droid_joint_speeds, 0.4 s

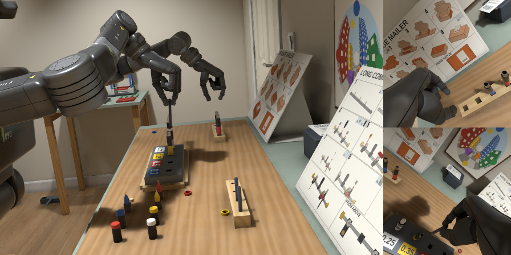R joints 104 13 -72 96 62 -102 75, 507 19 198, 0 0 -100, 100 0 0, 0, tips 15 39 125, 16 56 126, 6 44 67, -10 42 59, -21 40 54. L joints 97 51 -75 74 72 -72 23, 643 356 138, -1 0 -100, -100 0 1, 13, tips 15 -27 125, 15 -67 125, 6 -43 74, -10 -40 66, -21 -39 60. Torso joints 230. Base. Camera 581 -996 371, -2 97 -24, 100 0 -10

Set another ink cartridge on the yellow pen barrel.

[0.07, -0.04, -0.16, 0.03, 0.06, 0.10, 0.15, 1.00, 0.000, 0.000, 0.000, 0.000, 0.000, 0.000, 0.000, 0.000, 0.000, 0.000, 0.000, 0.000, 0.000, 0.000, 0.000, 0.00, 0.00, 0.00, 0.00, 0.00, 0.00, 0.00, 0.87, 0.000, 0.000, 0.000, 0.000, 0.000, 0.000, 0.000, 0.000, 0.000, 0.000, 0.000, 0.000, 0.000, 0.000, 0.000, 0.001, 0.000, 0.000, 0.000]
